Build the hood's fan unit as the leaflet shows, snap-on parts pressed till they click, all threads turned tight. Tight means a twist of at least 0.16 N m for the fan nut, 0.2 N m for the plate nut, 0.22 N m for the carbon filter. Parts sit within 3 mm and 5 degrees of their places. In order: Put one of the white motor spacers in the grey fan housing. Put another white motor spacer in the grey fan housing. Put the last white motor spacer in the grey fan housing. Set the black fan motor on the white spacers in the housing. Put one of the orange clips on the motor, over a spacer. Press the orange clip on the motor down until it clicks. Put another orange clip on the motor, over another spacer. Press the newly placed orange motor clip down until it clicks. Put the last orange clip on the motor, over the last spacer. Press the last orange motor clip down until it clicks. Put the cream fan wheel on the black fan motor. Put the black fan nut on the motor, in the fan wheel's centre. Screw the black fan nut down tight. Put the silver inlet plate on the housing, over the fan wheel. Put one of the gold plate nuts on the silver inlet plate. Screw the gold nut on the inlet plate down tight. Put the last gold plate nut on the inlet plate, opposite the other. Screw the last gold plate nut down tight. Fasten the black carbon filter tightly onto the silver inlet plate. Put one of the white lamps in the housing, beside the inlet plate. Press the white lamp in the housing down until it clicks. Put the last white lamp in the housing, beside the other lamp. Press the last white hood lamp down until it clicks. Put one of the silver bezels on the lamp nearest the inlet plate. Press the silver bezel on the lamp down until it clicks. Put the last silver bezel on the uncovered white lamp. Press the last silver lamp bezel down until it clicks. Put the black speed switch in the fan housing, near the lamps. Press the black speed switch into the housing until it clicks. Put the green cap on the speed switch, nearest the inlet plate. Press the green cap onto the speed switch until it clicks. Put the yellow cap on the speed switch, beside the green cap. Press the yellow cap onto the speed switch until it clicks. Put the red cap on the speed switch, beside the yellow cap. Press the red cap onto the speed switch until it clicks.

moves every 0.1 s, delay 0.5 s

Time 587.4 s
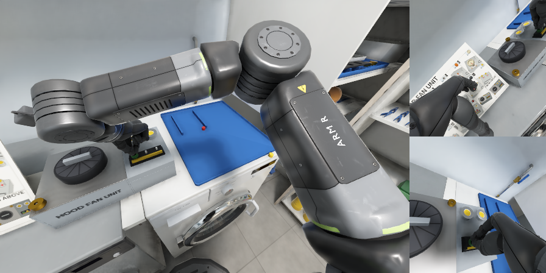C542 R451581318499600500504500600000t515542624i523548625m507548624r490541559l479540553e526520311 L378564256500600500525500403096t515512623i521394624m504394625r487393622l472396602e375562171 E480535

Rt500486501i501513500l501498504
Ri500511500m499508501r500500504
Rm499503500r500500502l501499502
Rr500500502l500500502
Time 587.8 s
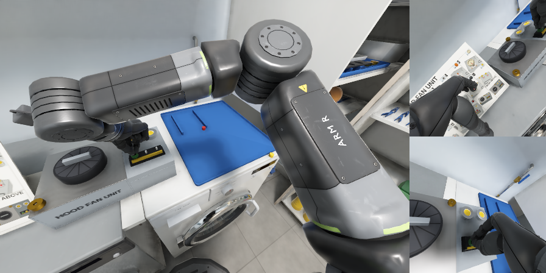C542 R451581317500600500504500600000t515543624i523550625m507550624r490541559l478541553e526519310 L378564256500600500525500403096t515512623i521394624m504394625r487393622l472396602e375562170 E480535

hold
R501503500
R502506500
R502509500500499500500
